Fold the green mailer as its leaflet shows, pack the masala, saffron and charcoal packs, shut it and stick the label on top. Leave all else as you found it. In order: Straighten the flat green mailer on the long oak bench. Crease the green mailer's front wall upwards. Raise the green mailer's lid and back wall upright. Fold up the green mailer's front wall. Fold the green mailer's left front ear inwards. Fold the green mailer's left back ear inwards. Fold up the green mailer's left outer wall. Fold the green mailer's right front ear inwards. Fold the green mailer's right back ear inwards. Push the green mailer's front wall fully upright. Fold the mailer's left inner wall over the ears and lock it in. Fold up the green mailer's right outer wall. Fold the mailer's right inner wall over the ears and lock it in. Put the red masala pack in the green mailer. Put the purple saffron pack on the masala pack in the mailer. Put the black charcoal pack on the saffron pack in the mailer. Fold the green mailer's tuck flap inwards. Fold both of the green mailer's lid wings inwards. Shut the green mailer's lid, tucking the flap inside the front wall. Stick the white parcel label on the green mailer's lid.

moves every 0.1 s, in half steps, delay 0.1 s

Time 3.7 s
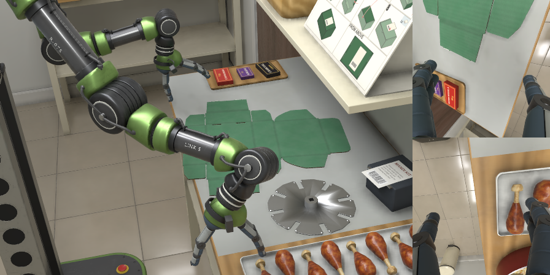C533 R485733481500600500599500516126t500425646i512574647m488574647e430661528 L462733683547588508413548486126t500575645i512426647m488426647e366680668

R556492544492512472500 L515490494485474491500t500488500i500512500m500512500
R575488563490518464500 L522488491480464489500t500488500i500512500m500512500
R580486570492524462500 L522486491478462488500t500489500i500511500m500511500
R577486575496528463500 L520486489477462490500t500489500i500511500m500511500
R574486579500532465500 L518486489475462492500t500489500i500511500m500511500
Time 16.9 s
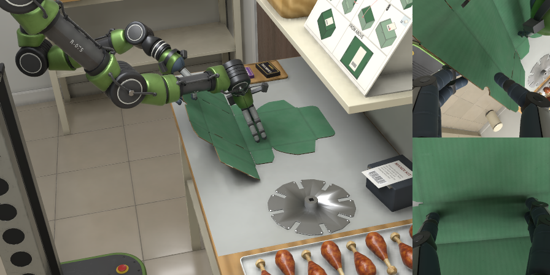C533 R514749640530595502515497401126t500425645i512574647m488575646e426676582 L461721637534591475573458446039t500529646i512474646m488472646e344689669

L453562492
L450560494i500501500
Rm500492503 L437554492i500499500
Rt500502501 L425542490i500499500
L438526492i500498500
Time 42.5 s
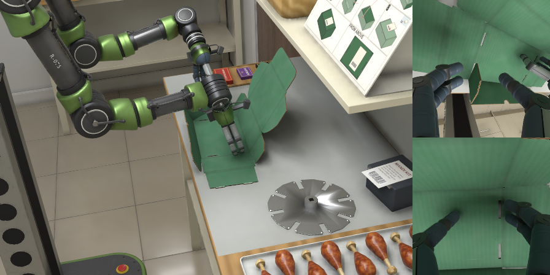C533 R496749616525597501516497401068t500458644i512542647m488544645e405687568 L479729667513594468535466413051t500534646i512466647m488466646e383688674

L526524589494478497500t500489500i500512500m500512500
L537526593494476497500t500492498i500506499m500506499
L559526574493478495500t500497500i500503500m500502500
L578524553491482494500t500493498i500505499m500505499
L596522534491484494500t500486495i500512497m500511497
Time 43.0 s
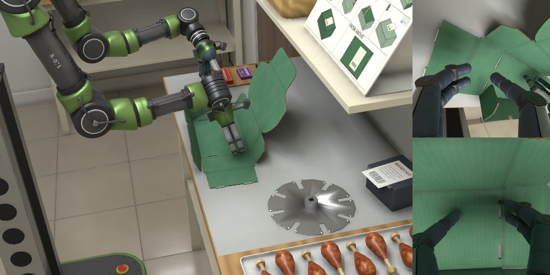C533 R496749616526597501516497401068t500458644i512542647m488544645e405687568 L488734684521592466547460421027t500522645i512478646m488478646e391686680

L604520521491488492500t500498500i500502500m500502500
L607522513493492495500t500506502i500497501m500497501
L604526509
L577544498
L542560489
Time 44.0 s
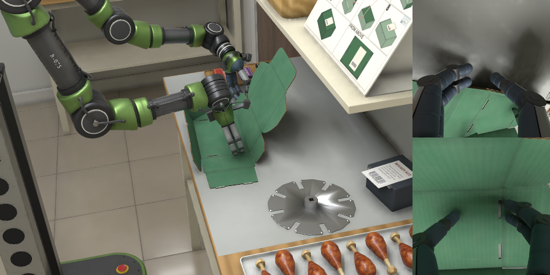C533 R496749616525597501516497401068t500458644i512542647m488544645e405687568 L506744683526589463550455426027t500523645i512479646m488478646e407678685

L426476482504492503500
L425494474504490503500
L433504461504490503500
L448510447504490503500
L462510437503490505500
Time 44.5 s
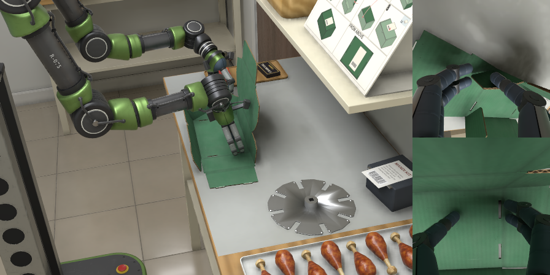C533 R496749616525597501516497401068t500458644i512542647m488545645e405687568 L493742678527590466555457428027t500523645i512479646m488478646e391686679

L479510432503490505500t500501501
L492510428503492505500
L507510430504492503500
L521512436504492503500
L533514445504492503500t500501500
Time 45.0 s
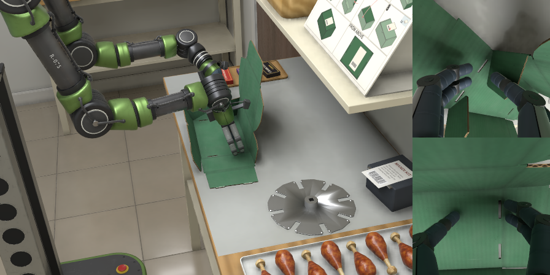C533 R496749616526597501516497401068t500458644i512542647m488544645e405687568 L489744664526592471561461431027t500523646i512479646m488478646e381689672

L540516454504492503500
L540516464
L536516476
L525512486500498500500
hold
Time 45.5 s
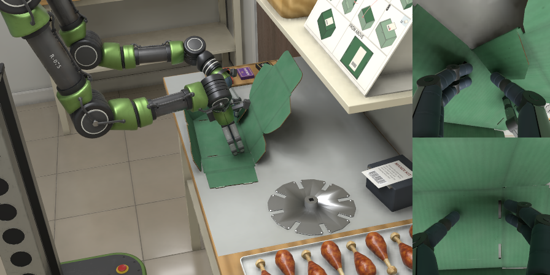C533 R496749616525597501516497401068t500458644i512542647m488544645e405687568 L497747656526593473564463433027t500523646i512479646m488478646e386688671

hold
hold
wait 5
L498500502t500501500
L479492515500502500500
L461482530498504500500
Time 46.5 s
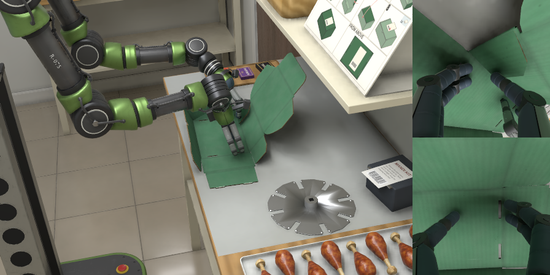C533 R496749616525597501516497401068t500458644i512542647m488544645e405687568 L498747655527593473564462433028t500523646i512479646m488478646e387687671

L451480551496508497500
L455482568496510497500
L463490575496508497500
L469492578t500499500
L467484588498510500500
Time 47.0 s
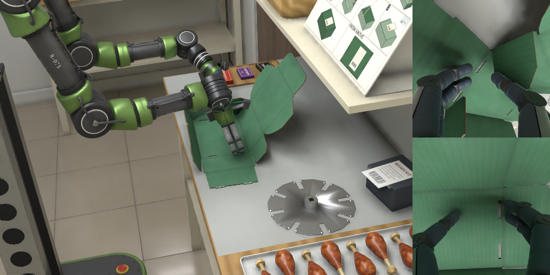C533 R496749616526597501516497401068t500458644i512542647m488544645e405687568 L489744666527592470561460431028t500524646i512479646m488478646e381689672

L462474593500518500500
L472476572
L485486540500510500500
hold
hold
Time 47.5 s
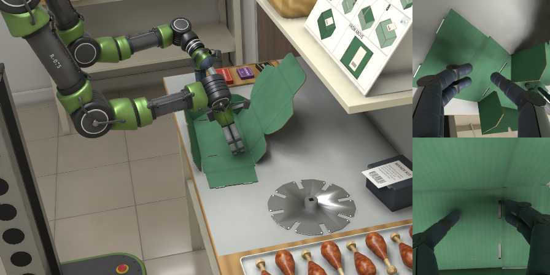C533 R496749616525597501516497401068t500458644i512542647m488545645e405687568 L482740682525591467554459427027t500523646i512479646m488478646e382688676

hold
L496488510496514497500t500504500i500495500m500496500
L492476523493528493500t500506500i500493500m500494500
L489466533490538488500
L488464537488542486500i500497500
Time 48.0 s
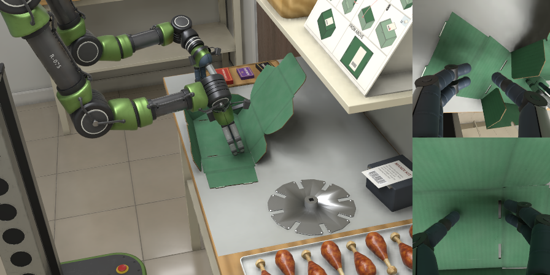C533 R496749616526597501516497401068t500458644i512542647m488544645e405687568 L482738684524590464548457424034t500526646i512475646m488475646e384688678

L488464537488544486500
L488466535490542486500
L492476525493530491500
hold
hold
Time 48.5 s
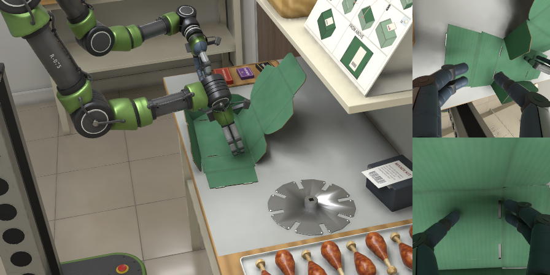C533 R496749616525597501516497401068t500458644i512542647m488545645e405687568 L479730691520584450519447417039t500529646i512472646m488472646e393684687

hold
hold
L501534518499504508500
L500568536498508514500
L499586540490508513500
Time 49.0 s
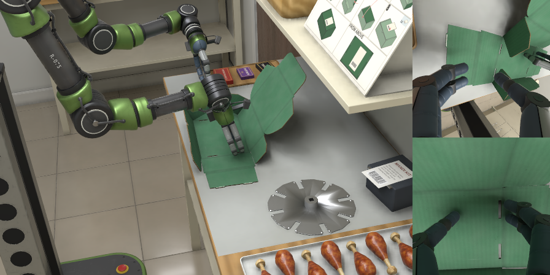C533 R496749616526597501516497401068t500458644i512542647m488544645e405687568 L478731692518584450517447417039t500529646i512472647m488472646e394683688

L499582528485504506500
L498562512
L498542500494500499500
L500522490
L503510484
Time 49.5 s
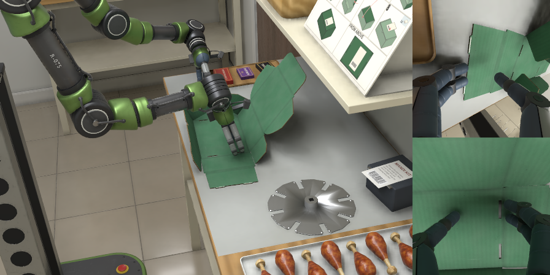C533 R496749616525597501516497401068t500458644i512542647m488545645e405687568 L478746697513581443517441421039t500529646i512472646m488472646e404676697

L503504482
L503504482m500499501
L503502484m500499501
L502500486
L500492486
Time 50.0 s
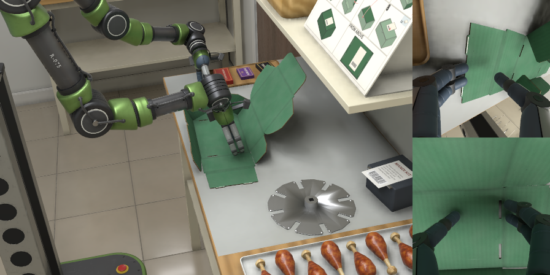C533 R496749616526597501516497401068t500459644i512542647m488545645e405687568 L478746696513581443517442420040t500529646i512473646m488471646e404676696

L500486488m500502501
L500478488m500504500
L500474488m500506500
L502470486500500500500m500508499
L503470484502500502500m500510499
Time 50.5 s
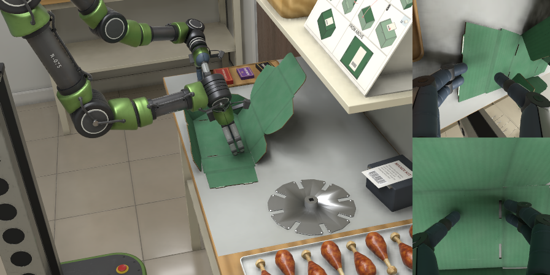C533 R496749616525597501516497401068t500459644i512542647m488545645e405687568 L478743694513581443517442420043t500529646i512472647m488465648e401678694

L503470480506500503500m500512498
L502472476508500503500m500514498
L503474472508500501500m500515497
L503478468506500501500m500516497
L504480464504498501500m500517497
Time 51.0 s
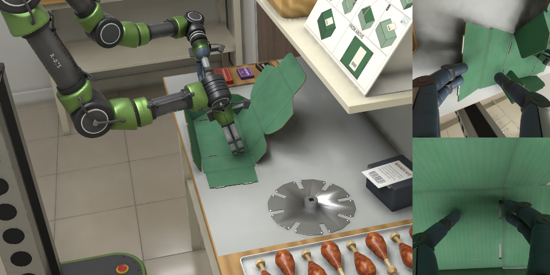C533 R496749616525597501516497401068t500459644i512542647m488545645e405687568 L479737692512584448517446417043t500529646i512472647m488465648e399681690

L504482464504498503500m500517497
L504488462m500517497
L503494470502500500500
L500504502502500500500
L498514538504500501500m500501501
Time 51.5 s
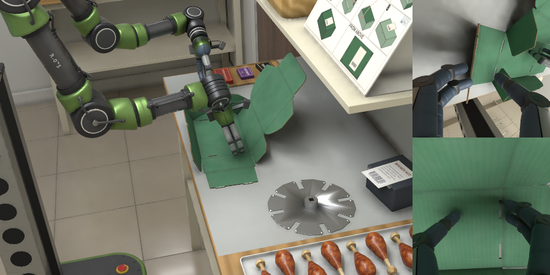C533 R496749616526597501516497401068t500458644i512542647m488545645e405687568 L479733687511587451518450415035t500529646i512472647m488482643e396683686

L495530558504500501500m500493502
L495542558506500501500m500490503
L496536538m500490502
L499522518
hold
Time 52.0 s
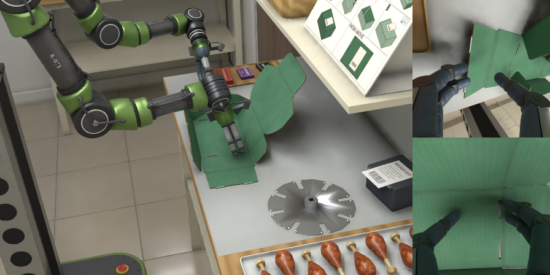C533 R496749616525597501516497401068t500458644i512542647m488545645e405687568 L478739697510588454518453414039t500529646i512472647m488474646e399680691

hold
L500500498
hold
L503510496502506500500t500508500i500492500m500491500
L507530493502516500500t500517500i500484500m500483500
L509536483504520501500t500516500i500484500m500484500
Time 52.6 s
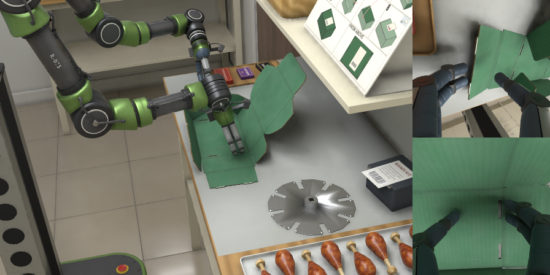C533 R496749616525597501516497401068t500458644i512542647m488545645e405687568 L478740697510589455518453413042t500530646i512471647m488471647e399680691

L509530469m500489500
L508518453
L508506438
L510500429
L509500422496500499500
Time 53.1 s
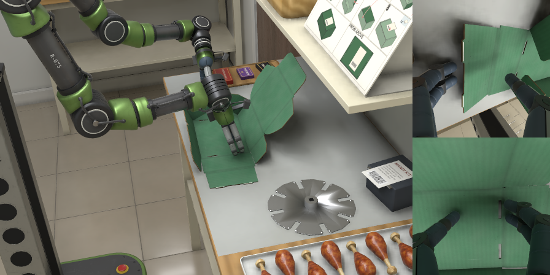C533 R496749616525597501516497401068t500458644i512542647m488545645e405687568 L480745689506589455510455411074t500546646i512455647m488455647e402679688

L508498426
L507496430496500497500
L506488438499500496500
L505482442499500492500
L503474442500500488500
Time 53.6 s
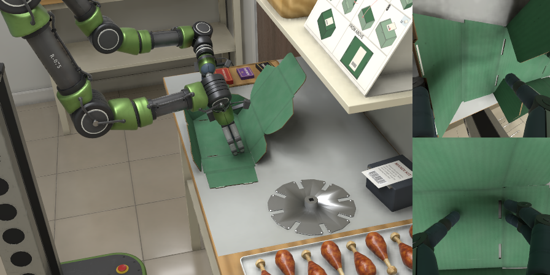C533 R496749616525597501516497401068t500458644i512542647m488545645e405687568 L481744676507589454510454412076t500546646i512453646m488453646e399682683

L502466439500502486500i500505501m500505501
L500464437499502482500i500511501m500511501
L500466439499502480500i500517502m500517502
L498472439498502477500i500522502m500521502
L501474443498500475500i500517500m500515500
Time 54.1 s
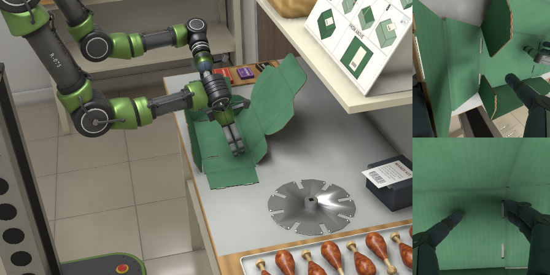C533 R496749616526597501516497401066t500462644i512542647m488549646e405687568 L481737665516589457504455411081t500546646i512447646m488448646e391686677

L500476449497500479500i500512500
L501482454496500487500
L504488464i500505500m500502500
L504494478i500502500m500501500
L501500508i500501500m500499500
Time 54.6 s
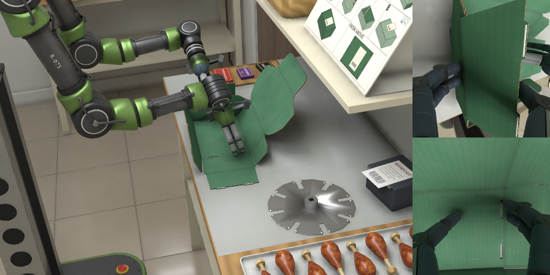C533 R497749616526597501516497401067t500461644i512542647m488547645e405687568 L482732654527585455499454411068t500546646i512461647m488460647e384688673

L496508548502500500500i500500499m500499500
L492504584i500499500m500498500
L488492608504500499500i500497500m500496500
L488464610511498496500i500497500m500496500
L488436597519496493500i500496500m500496500
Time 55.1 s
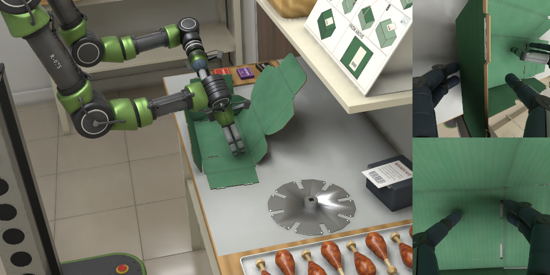C533 R497749616526597501516497401067t500460644i512542647m488547645e405687568 L481732665527586456498455411070t500546646i512459647m488458647e385688676

L490418575528492492500
L491418555534490491500i500497500
L494436536532490491500
L499462520
hold
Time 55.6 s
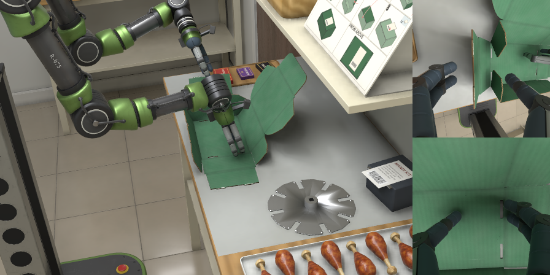C533 R497749616526597501516497401067t500461644i512542647m488547645e405687568 L479717682535590476501474403074t500546646i512455647m488455647e382688677

L502496502
hold
hold
R499500494498506502500 L508480461495502507500t500496500i500504500m500504500
R506466491498510502500t500495501i500501500m500496501 L517464420490502513500t500488500i500512500m500512500
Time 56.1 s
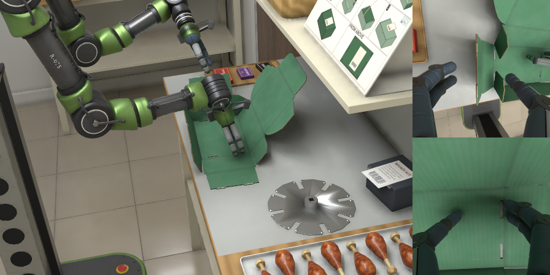C533 R497749616526597501516497401067t500461644i512542647m488547645e405687568 L479715683536591478502476403074t500546646i512455647m488455647e382688677

R508424491498510502500t500495501i500502500m500498501 L527472387501500516500i500512500m500512500
R503386492500508500500t500496500i500503500m500501500 L533496374518496515500t500493500i500507500m500507500
R480386485506514501500 L534518370532492513500t500492498i500506499m500506499
R459404475514522502500m500501500 L535532370539492512500t500497500i500503500m500503500
R445436467521530506500 L534552380541492511500t500492498i500506499m500506499
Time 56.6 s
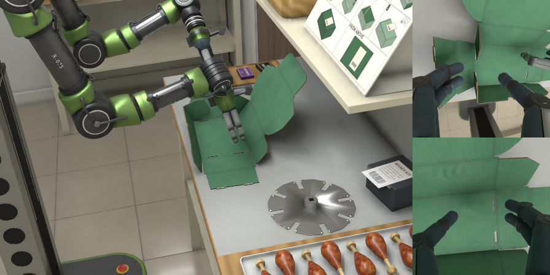C533 R497734615524597499509497400073t500455645i512544647m488544646e404688567 L485713662526595484506482402051t500534645i512466647m488466647e387688672

R439464462525536506500 L531570396537492510500t500483496i500513498m500513498
R440482460525538508500 L521598431525494506500t500497500i500503500m500503500
R437488461525538506500 L512618463t500506502i500497501m500497501
R437488463525538506500 L502634488
R435488463525538506500 L496632499
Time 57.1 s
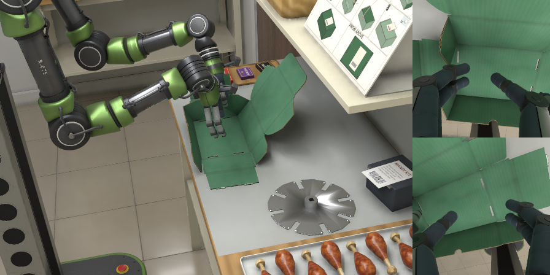C533 R485725607521597510484514402074t500454645i512545647m488545646e389690561 L491729643520598508511506401035t500526644i512473646m488473646e392686664

R435488463525538506500 L495604503
R435490461525538506500 L495570503
R435494461527538506500 L498546502
R439500464525538506500 L498536500
R446526473521538506500 L497534504
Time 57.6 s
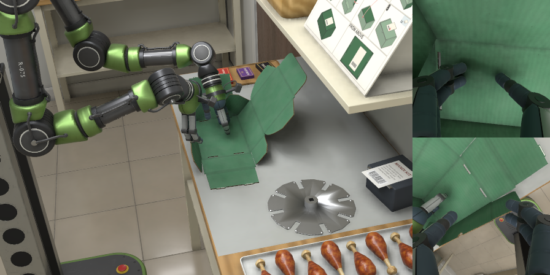C533 R470723598522594524454532417074t500454645i512545647m488545646e364689556 L491749642521598507511505401043t500529645i512470647m488469646e392686664

R458552485515536505500 Lt500503501
R475550494508526501500 Lt500504502m500502501
R490532498 Lt500505502
hold
Lt500506503
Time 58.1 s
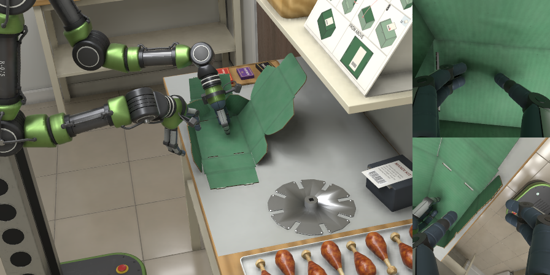C533 R463729595525593528439538430074t500454645i512545647m488545646e353687554 L491749642521597507511505401043t500529644i512470647m488468646e392686664

R502502500500500502500 Lm500502502
Lt500507503m500503502
hold
Lt500508503
hold
R506502501
R510502504 Lt500509502
R512502504
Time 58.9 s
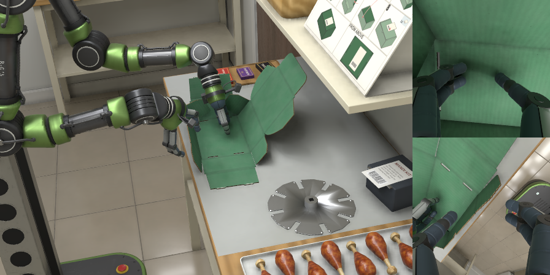C533 R462730595525593528438538431074t500454645i512545647m488545646e353687554 L491749642521598507511504401043t500530645i512470647m488469647e392686664

hold
Lt500509502
Lt500510502
hold
hold
R516530503t500506500i500495500m500495500
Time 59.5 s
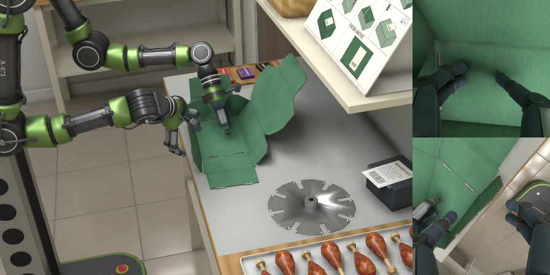C533 R463730596525593528438538431074t500454645i512545647m488545646e354687554 L491749642521598507511504401043t500530645i512470647m488470647e392686665

R526558504 Lt500510502m500501501
R532578505500502500500i500495500m500495500 Lt500511502
R536578504t500505500i500495500m500495500 Lm500500501
R538556504i500495500m500495500
R540532504500500500500t500508500i500494500m500494500
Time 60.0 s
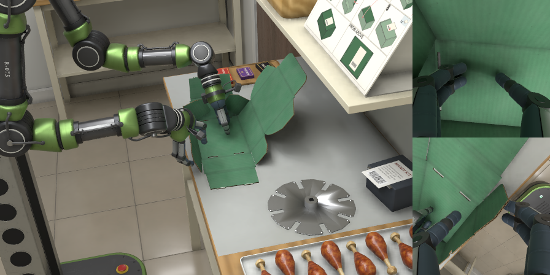C533 R468742596525593528438538431060t500461645i512538647m488539646e358688555 L491749643521598507511504401043t500531645i512470647m488470646e392686665

R542510505500490500500t500502500i500498500m500498500
R539502506500478500500t500507499i500494499m500495499 Lt500512502
R541496507500470500500t500498500i500499500m500501500 Lm500499501
R539496506500468500500i500501500m500501500
R537496512500468500500
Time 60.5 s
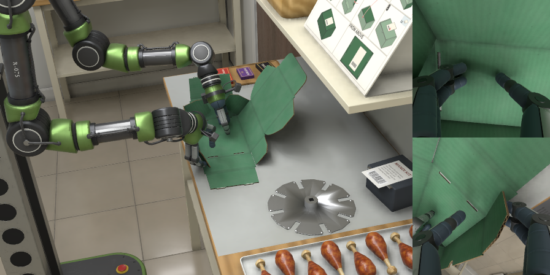C533 R476743598522593531449538423053t500465645i512535647m488535646e371690557 L491749643521598506511504401044t500531645i512470647m488470646e392686665

R533498520500468502500
R532498526500466502500i500499500 Lm500498502
R530498527500466502500 Lt500513503
R525496531500466500500i500498500
R519496532500466500500
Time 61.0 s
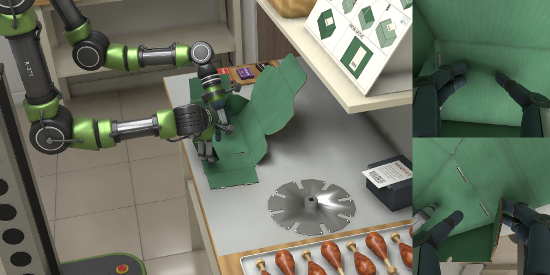C533 R482742603513593535469537413055t500464645i512537647m488535646e384691559 L491749643521598506511504401043t500531646i512470647m488470647e392686665

R515496533500466500500i500497500
R511496534500468500500
R507494542500468502500 Lt500514502m500497501
R502494551500470502500i500499500
R495496554500472502500m500497500
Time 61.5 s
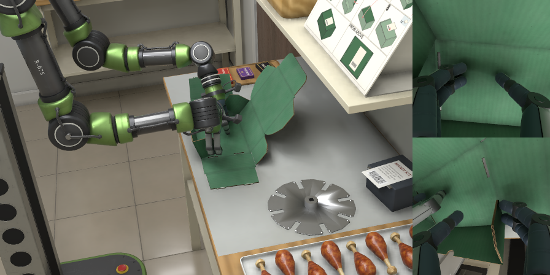C533 R483741611504593537490537408056t500464645i512535647m488538646e395690561 L491749642521598506511504401043t500530646i512470647m488470647e392686665

R485500554502476500500i500501500
R477504551502478500500m500496500 Lt500515502m500497501
R470506546502482500500
R470510538500486500500m500496500 Lm500496501
R471512530 Lt500515502
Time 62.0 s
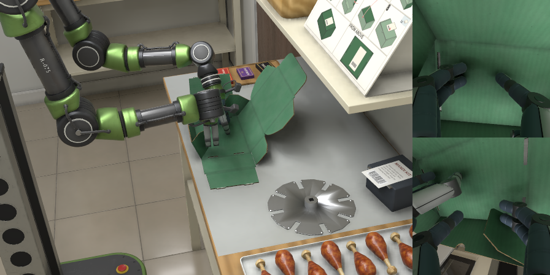C533 R478741621499593537504537407055t500464645i512535647m488536647e397689562 L491749643521598506511504401043t500531646i512470647m488470646e392686665

R481510517
Lt500516502
R500504502
Lm500495502
hold
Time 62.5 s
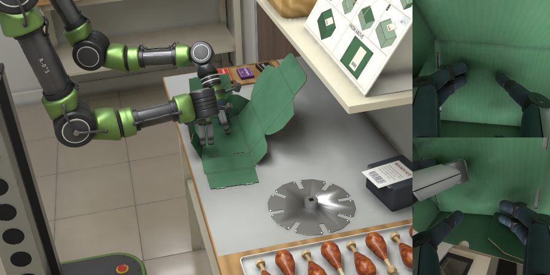C533 R475742624499593537506537407054t500464645i512535647m488534647e395690563 L491749643521598506511504401044t500531646i512470647m488470646e392686665

hold
Rm500500501
Rm500501500 Lt500516501m500494502
hold
R507500497
R523496482500504502500 L498534500t500516502m500493502
R540492464500512502500m500501500
R548494443500520500500
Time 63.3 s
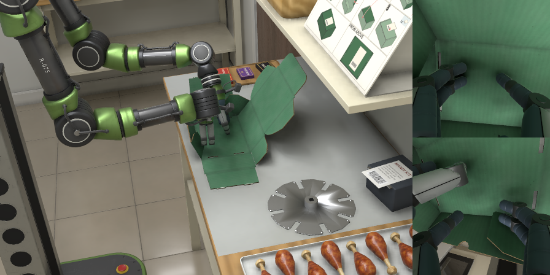C533 R477741621499593537504537407054t500464645i512535647m488535647e396689562 L491749643521598507511504401044t500531645i512470647m488471646e392686665

R544494432500524500500m500501500 Lm500492502
R523484433500518500500
R508466438500512500500
R515444434496514501500 Lm500492503
R530432430494518501500 Lt500517503m500491503
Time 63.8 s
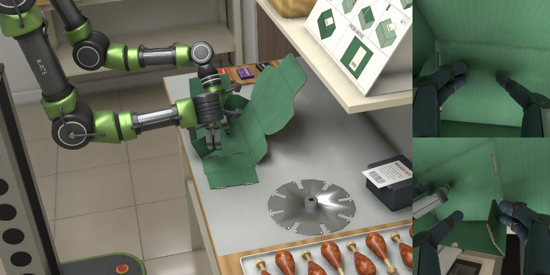C533 R482736608504593537492537408055t500464645i512535647m488535647e394690560 L491749643521598506511504401044t500531645i512470647m488471646e392686665

R531446446494516501500
R521472469
hold
Lm500490502
R504502501
